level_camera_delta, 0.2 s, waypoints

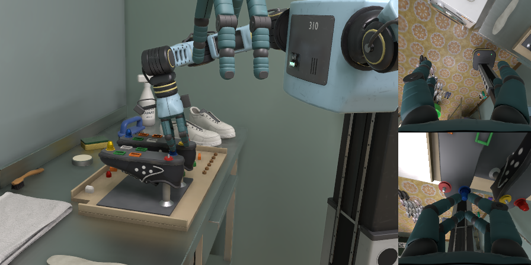R -41 330 1005, 25 97 0, -1 0 100, 8, tips 18 -12 131, 19 12 131, -19 7 129, -19 -7 129. L 34 52 485, 0 100 0, -23 0 97, 112, tips 19 66 131, 19 -66 131, -19 -66 131, -19 66 131. Base. Camera 1413, 1 28 96, 100 -3 0

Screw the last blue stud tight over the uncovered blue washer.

R500502500500501500492t500505498i500492497m500498499r500502499 L500500500 B500500500
